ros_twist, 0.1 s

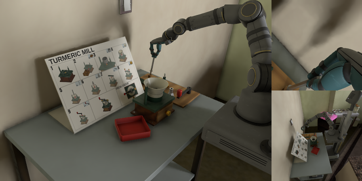R 624 -98 148, 11 1 -99, 99 6 11, 1, tips 12 30 105, 18 42 105, 3 46 105. Base. Camera -87 907 640, 55 -67 -50, -76 -65 5

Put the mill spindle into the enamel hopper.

twist: {linear: {x: -0.060, y: 0.155, z: 0.098}, angular: {x: 0.00, y: 0.00, z: 0.00}}
gripper: {position: 0.000}
thumb: {thumb_x: 0.000, thumb_y: 0.000, thumb_z: 0.000}
index: {index_x: 0.000, index_y: 0.000, index_z: 0.000}
middle: {middle_x: 0.000, middle_y: 0.000, middle_z: 0.000}
cmd_vel: {linear: {x: 0.000, y: 0.000}, angular: {z: 0.00}}
